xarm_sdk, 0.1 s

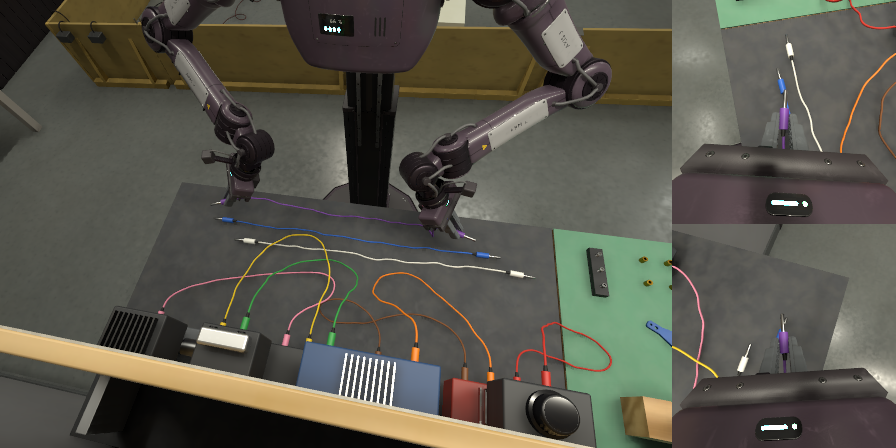R 314 -319 943, 22 -53 -82, -92 -40 1, 13. L 318 264 931, 19 55 -82, 95 -32 0, 13. Base. Camera 732 104 1731, -43 -15 -89, -18 98 -7
right.set_servo_cartesian([313.9, -319.2, 942.8, 179.6, -35.0, -66.4])
right.set_gripper_position(99)
left.set_servo_cartesian([317.8, 264.1, 931.0, 179.9, -35.4, 71.3])
left.set_gripper_position(97)
base.move(0.0, 0.0, 0.0)

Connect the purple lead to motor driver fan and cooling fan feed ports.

right.set_servo_cartesian([333.3, -320.8, 954.1, 180.0, -34.8, -60.1])
right.set_gripper_position(0)
left.set_servo_cartesian([336.2, 219.3, 936.0, 180.0, -34.8, 62.2])
left.set_gripper_position(0)
base.move(0.1, 0.0, 0.0)
